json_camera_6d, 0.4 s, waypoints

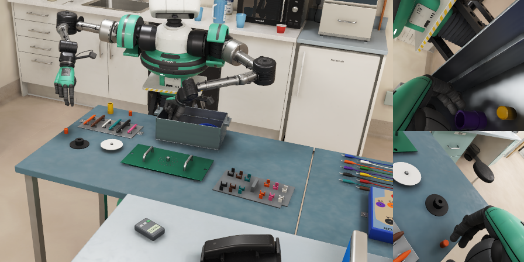R -514 -123 1914, -5 89 45, 7 46 -89, 25, tips 15 27 125, 24 67 126, 6 66 125, -10 40 66, -21 39 60. L -102 -38 1962, -39 85 36, 15 45 -88, 32, tips 15 -23 125, 24 -71 125, 6 -70 125, -10 -40 64, -22 -40 58. Base. Camera 1750, 6 -89 -45
{"right": {"position": [-0.514, -0.123, 1.914], "rotation": [0.996, 0.016, 0.086, 0.069, 0.455, -0.888], "gripper": 0.025, "thumb": [0.015, 0.027, 0.125], "index": [0.024, 0.067, 0.126], "middle": [0.006, 0.066, 0.125], "ring": [-0.010, 0.040, 0.066], "little": [-0.021, 0.039, 0.060]}, "left": {"position": [-0.102, -0.038, 1.962], "rotation": [0.910, 0.290, 0.296, 0.145, 0.446, -0.883], "gripper": 0.032, "thumb": [0.015, -0.023, 0.125], "index": [0.024, -0.071, 0.125], "middle": [0.006, -0.070, 0.125], "ring": [-0.010, -0.040, 0.064], "little": [-0.022, -0.040, 0.058]}, "base": [0.000, 0.000, 0.000]}

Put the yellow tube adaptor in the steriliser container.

{"right": {"position": [-0.513, -0.124, 1.915], "rotation": [0.996, 0.016, 0.086, 0.069, 0.455, -0.888], "gripper": 0.025, "thumb": [0.015, 0.026, 0.125], "index": [0.024, 0.068, 0.126], "middle": [0.006, 0.066, 0.125], "ring": [-0.010, 0.040, 0.066], "little": [-0.021, 0.039, 0.060]}, "left": {"position": [-0.098, -0.101, 1.931], "rotation": [0.910, 0.289, 0.295, 0.145, 0.446, -0.883], "gripper": 0.033, "thumb": [0.015, -0.022, 0.125], "index": [0.024, -0.071, 0.125], "middle": [0.006, -0.071, 0.126], "ring": [-0.010, -0.040, 0.066], "little": [-0.021, -0.039, 0.059]}, "base": [0.000, 0.000, 0.000]}
